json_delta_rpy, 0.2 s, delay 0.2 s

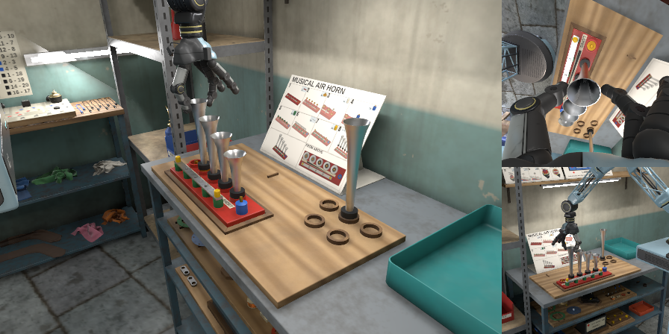R 631 357 261, 0 0 -100, 96 28 0, 58, tips 0 -42 176, 30 124 157, 0 39 178, -30 124 157. Base. Camera 210 -593 523, 48 77 -42, 84 -54 -4

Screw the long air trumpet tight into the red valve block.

{"arm": {"position": {"x": -0.4, "y": 0.9, "z": -0.2}, "rotation": {"roll": 0.1, "pitch": 0.1, "yaw": 21.6}}}
